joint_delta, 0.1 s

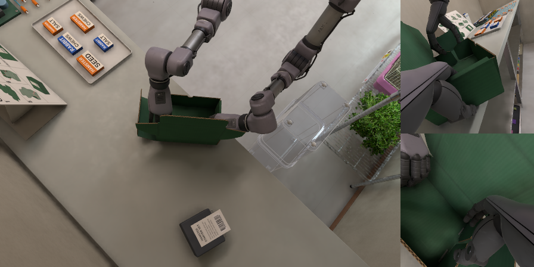R joints 49 -22 54 3 -76 -39, 671 -7 940, 1 -10 -100, 63 77 -7, 56, tips 15 11 124, 24 82 125, 5 82 125, -14 82 122, -36 83 109. L joints 19 4 94 44 -85 -41, 544 159 869, 0 -24 -97, -63 75 -18, 18, tips 15 -31 125, 22 -64 125, 5 -63 126, -12 -64 121, -33 -70 109. Torso joints 476. Base. Camera 975 252 1961, -31 -10 -95, -64 76 13

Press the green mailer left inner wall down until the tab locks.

R497501500500498500499t500501500i500500500m500500500r500498500l500500500 L502504489513498507499t500499499i500500500m500501500r500501500l500501501
